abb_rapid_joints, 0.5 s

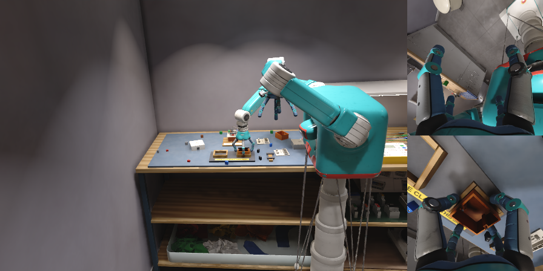R joints 68 75 -93 102 -93 60 41, 421 -394 57, 0 0 -100, -100 -1 0, 77, tips 0 -45 123, 42 0 123, 0 45 123, -42 0 123. L joints 125 27 -74 100 -50 115 9, 272 60 426, 1 50 -87, -1 -87 -50, 126, tips 0 73 123, 73 0 123, 0 -73 123, -73 0 123. Torso joints 536. Base. Camera 406 1368 864, 13 -92 -37, -99 -11 -7
T_ROB_R: MoveAbsJ [68.0,74.8,-92.7,101.9,-93.2,59.7,41.2], vmax, fine, tool0;
T_ROB_R: g_MoveTo 76.6;
T_ROB_R: Set_thumb [0.0,-44.9,122.6];
T_ROB_R: Set_index [42.1,0.0,123.2];
T_ROB_R: Set_middle [0.0,45.1,122.9];
T_ROB_R: Set_ring [-42.1,0.0,123.4];
T_ROB_L: MoveAbsJ [124.8,26.9,-74.2,99.7,-50.1,115.1,9.4], vmax, fine, tool0;
T_ROB_L: g_MoveTo 126.1;
T_ROB_L: Set_thumb [0.0,72.7,123.1];
T_ROB_L: Set_index [72.8,0.0,123.1];
T_ROB_L: Set_middle [0.0,-72.8,123.1];
T_ROB_L: Set_ring [-72.8,0.0,123.1];
Set_torso [535.9];
Set_base [0.0,0.0,0.0];

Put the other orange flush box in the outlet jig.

T_ROB_R: MoveAbsJ [69.7,77.5,-91.6,104.3,-91.6,62.0,41.3], vmax, fine, tool0;
T_ROB_R: g_MoveTo 78.0;
T_ROB_R: Set_thumb [0.0,-45.4,123.5];
T_ROB_R: Set_index [46.1,0.0,123.1];
T_ROB_R: Set_middle [0.0,45.6,122.9];
T_ROB_R: Set_ring [-46.0,0.0,123.2];
T_ROB_L: MoveAbsJ [124.8,26.9,-74.2,99.7,-50.1,115.0,9.4], vmax, fine, tool0;
